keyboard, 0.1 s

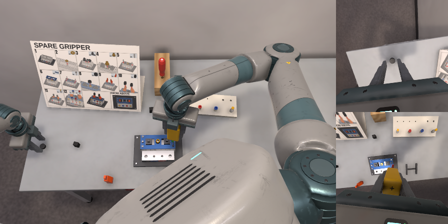R 29 838 340, 0 100 0, 97 0 -23, 42. L -508 1016 356, 0 100 0, -2 0 100, 39. Base. Camera 1053, 1 90 44, 100 -1 0

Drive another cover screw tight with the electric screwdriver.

R> r1 w1 x10 L> w1
